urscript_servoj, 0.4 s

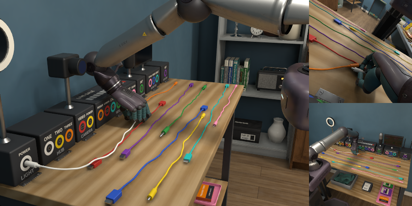R joints 16 84 27 41 143 -97 10, 583 -123 796, 0 -19 -98, -100 0 0, 0, tips 18 36 105, 19 56 107, 7 43 71, -10 40 63, -21 39 57. Torso joints 728. Base. Camera 184 776 1196, 33 -89 -32, -94 -35 0
servoj([0.2715, 1.4747, 0.4682, 0.7169, 2.4881, -1.6971, 0.1693])
rq_move(255)
set_thumb([0.018, 0.036, 0.105])
set_index([0.019, 0.056, 0.107])
set_middle([0.007, 0.043, 0.071])
set_ring([-0.010, 0.040, 0.063])
set_little([-0.021, 0.039, 0.057])
set_torso([0.728])
set_base([0.000, 0.000, 0.0000])

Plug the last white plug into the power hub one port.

servoj([0.2825, 1.4128, 0.4758, 0.7863, 2.4822, -1.6975, 0.1674])
set_thumb([0.020, 0.054, 0.094])
set_index([0.023, 0.039, 0.096])
set_middle([0.007, 0.043, 0.067])
set_ring([-0.010, 0.040, 0.059])
set_little([-0.021, 0.040, 0.054])
set_base([0.000, 0.000, 0.0003])
